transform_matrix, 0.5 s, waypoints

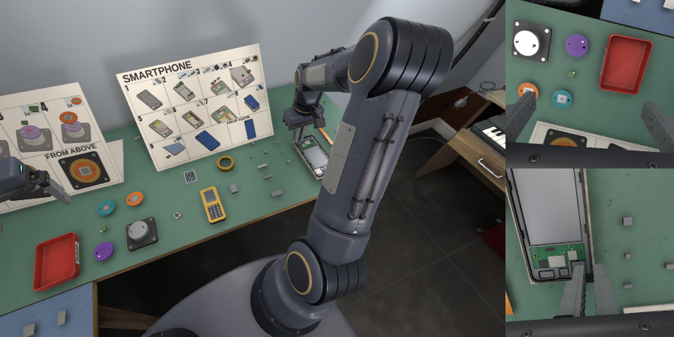R 424 -432 61, 0 0 -100, 15 99 0, 8. L 420 239 213, 0 0 -100, 0 100 0, 110. Base. Camera 35 -36 638, 50 -29 -82, -50 -87 0
right matrix: -0.989 0.145 0.001 0.424 0.145 0.989 -0.004 -0.432 -0.001 -0.004 -1.000 0.061; gripper: 0.008
left matrix: -1.000 0.000 -0.002 0.420 0.000 1.000 0.001 0.239 0.002 0.001 -1.000 0.213; gripper: 0.110
base: 0.000 0.000 0.000

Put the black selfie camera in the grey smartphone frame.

right matrix: -0.990 0.144 -0.001 0.422 0.144 0.990 -0.004 -0.464 0.000 -0.004 -1.000 0.046
left matrix: -1.000 0.000 -0.001 0.420 0.000 1.000 0.001 0.239 0.001 0.001 -1.000 0.213
